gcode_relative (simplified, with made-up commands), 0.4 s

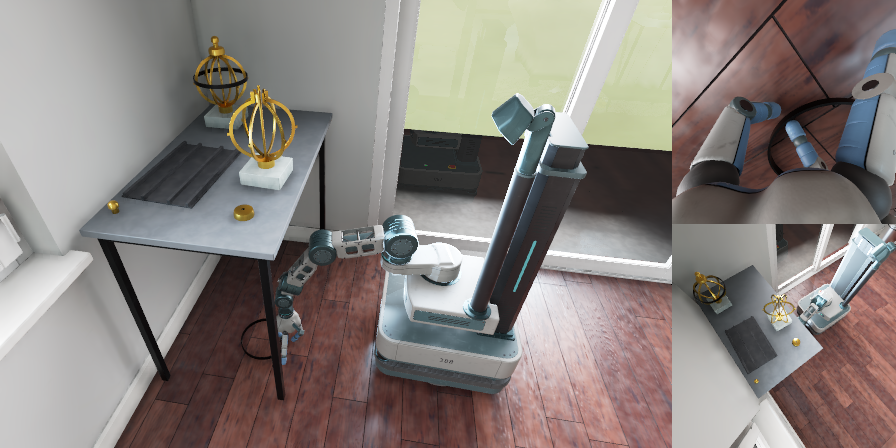R 617 123 18, -1 0 -100, 99 13 -1, 17, tips 0 -19 158, 124 0 138, 0 17 158, -124 0 138. Base. Camera 245 1113 1457, 14 -77 -62, -98 -19 2

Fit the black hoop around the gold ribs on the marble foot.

G91 G1 X0.0 Y0.0 Z0.0 A0.0 B0.0 C0.0 S1.6
M100 (thumb) 0.0 5.2 -0.1
M100 (middle) 0.0 -6.8 0.1
